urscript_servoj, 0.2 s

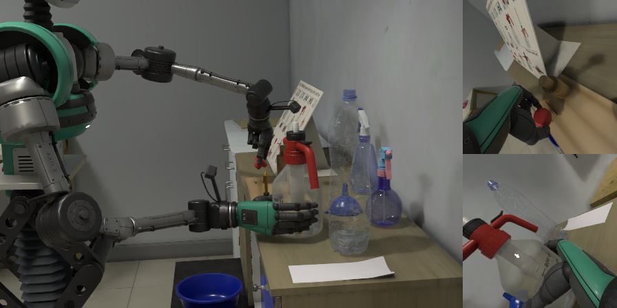R joints 16 19 -48 86 105 52 10, 567 -75 933, 87 49 0, 49 -87 2, 96, tips 15 -16 121, 21 108 122, 4 108 124, -13 107 122, -28 105 102. L joints 86 45 -99 79 62 -93 107, 534 331 945, -18 -7 -98, -29 -95 12, 22, tips 15 -21 124, 15 -71 125, 6 -45 63, -10 -42 57, -22 -42 51. Torso joints 340. Base. Camera 363 -1371 1331, 5 98 -21, 100 -6 -5
servoj([0.2734, 0.3260, -0.8425, 1.4994, 1.8384, 0.9012, 0.1792]) # right
rq_move(0) # right
set_thumb([0.015, -0.016, 0.121]) # right
set_index([0.021, 0.108, 0.122]) # right
set_middle([0.004, 0.108, 0.124]) # right
set_ring([-0.013, 0.107, 0.122]) # right
set_little([-0.028, 0.105, 0.102]) # right
servoj([1.4961, 0.7833, -1.7240, 1.3777, 1.0783, -1.6249, 1.8678]) # left
rq_move(198) # left
set_thumb([0.015, -0.021, 0.124]) # left
set_index([0.015, -0.071, 0.125]) # left
set_middle([0.006, -0.045, 0.063]) # left
set_ring([-0.010, -0.042, 0.057]) # left
set_little([-0.022, -0.042, 0.051]) # left
set_torso([0.340])
set_base([0.000, 0.000, 0.0000])

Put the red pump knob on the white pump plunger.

servoj([0.2725, 0.3261, -0.8419, 1.4996, 1.8410, 0.9001, 0.1796]) # right
rq_move(5) # right
set_thumb([0.015, -0.006, 0.124]) # right
set_index([0.021, 0.102, 0.125]) # right
set_middle([0.004, 0.104, 0.126]) # right
set_ring([-0.013, 0.103, 0.123]) # right
servoj([1.5290, 0.7958, -1.6859, 1.5228, 1.0731, -1.6140, 1.9298]) # left
rq_move(239) # left
set_thumb([0.017, -0.036, 0.121]) # left
set_index([0.017, -0.057, 0.122]) # left
set_middle([0.006, -0.045, 0.062]) # left
set_ring([-0.011, -0.042, 0.057]) # left
set_little([-0.021, -0.041, 0.052]) # left
set_base([0.000, 0.000, -0.0001])
